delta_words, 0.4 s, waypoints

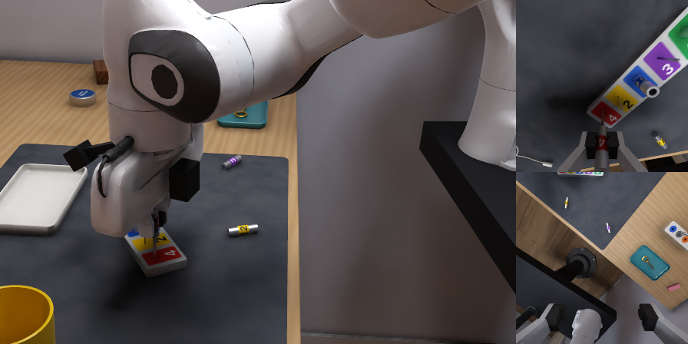R 59 179 1028, -4 98 -21, -58 15 80, 80. L -107 420 672, 0 100 -1, 35 1 94, 12. Camera 485, 2 46 89, 100 -4 0

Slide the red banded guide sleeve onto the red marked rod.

R right 0 L down 8 away 1 tipaway 0 close 12
